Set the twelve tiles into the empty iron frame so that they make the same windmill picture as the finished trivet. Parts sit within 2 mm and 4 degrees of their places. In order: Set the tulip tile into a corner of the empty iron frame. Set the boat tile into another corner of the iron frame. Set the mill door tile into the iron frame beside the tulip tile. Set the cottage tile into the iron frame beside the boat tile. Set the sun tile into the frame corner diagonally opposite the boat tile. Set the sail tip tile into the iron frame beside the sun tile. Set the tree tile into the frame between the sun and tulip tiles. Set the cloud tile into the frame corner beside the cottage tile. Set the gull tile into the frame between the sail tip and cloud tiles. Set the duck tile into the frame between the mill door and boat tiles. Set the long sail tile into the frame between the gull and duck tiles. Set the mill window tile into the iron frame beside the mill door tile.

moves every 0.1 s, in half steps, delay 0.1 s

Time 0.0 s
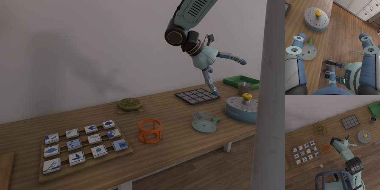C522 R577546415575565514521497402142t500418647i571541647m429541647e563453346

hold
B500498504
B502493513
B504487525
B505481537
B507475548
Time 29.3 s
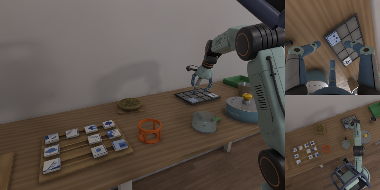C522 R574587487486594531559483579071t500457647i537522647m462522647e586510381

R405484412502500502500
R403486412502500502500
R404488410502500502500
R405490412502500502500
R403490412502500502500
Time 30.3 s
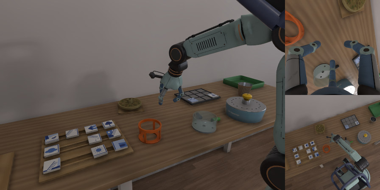C522 R522581439484591538561479576071t500457647i537522647m462522647e592503356

R402504409502500502500
R404506410502500502500
R404510410504500504500
R403516412
R405524412502500502500
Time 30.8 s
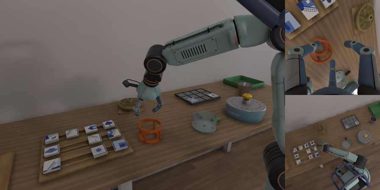C522 R493583413482589542562477575071t500457647i537522647m462522647e584505362

R409534416504500502500
R426550431
R447562450
R472558474500500502500
R491542491
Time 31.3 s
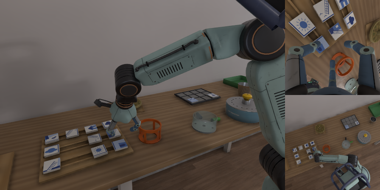C522 R476595397481588544562476574071t500457647i537522647m462522647e568510362

R500522498
R502508500
hold
hold
R495518508
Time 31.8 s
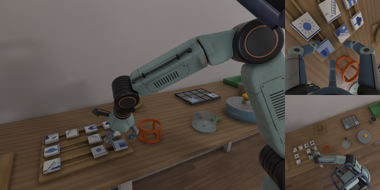C522 R476599396481588544563476574071t500457647i537522647m462522647e567511362

R491536513500498500500
R491538509
R498526504
R500514500
hold
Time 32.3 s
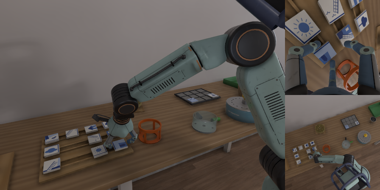C522 R474606398480588544562476575071t500457647i537522647m462522647e563513363

hold
Rt500506500i495497500m505497500
Rt500512500i489494500m510494500
Rt500512500m510494500
Rt500503499i497498499m503498499
